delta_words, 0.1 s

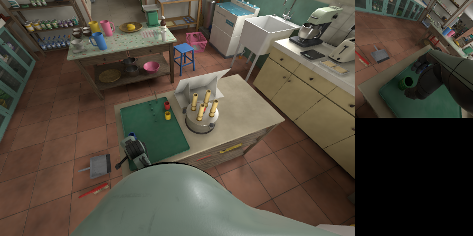R -277 780 309, 0 100 0, -65 0 76, 62, tips 19 16 149, 31 96 150, 8 97 150, -13 49 80. Base. Head -9 54. Camera 1653, 0 81 59, 100 0 0

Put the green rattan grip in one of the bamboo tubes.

R right 1 down 7 close 3t500503500i500498500m500498500r500500500 B500500500 E500500
